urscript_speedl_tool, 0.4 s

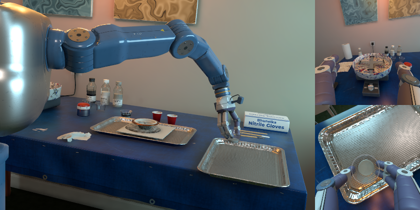R 318 341 1270, 29 91 -29, -68 -1 -73, 45, tips 0 -36 146, 12 27 147, -12 25 146. L -728 126 1425, 18 7 98, 97 16 -19, 126, tips 0 75 145, 12 -74 147, -12 -74 147. Camera 414, 2 20 98, 100 -8 0

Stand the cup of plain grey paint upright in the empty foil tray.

speedl(in_tool([-0.016, -0.004, 0.078, 0.00, 0.00, 0.00]), a=5) # right
rq_move(194) # right
set_thumb([0.000, 0.000, 0.000]) # right
set_index([0.000, 0.000, 0.000]) # right
set_middle([0.000, 0.000, 0.000]) # right
speedl(in_tool([0.000, 0.000, 0.000, 0.00, 0.00, 0.00]), a=5) # left
rq_move(0) # left
set_thumb([0.000, 0.000, 0.000]) # left
set_index([0.000, 0.000, 0.000]) # left
set_middle([0.000, 0.000, 0.000]) # left
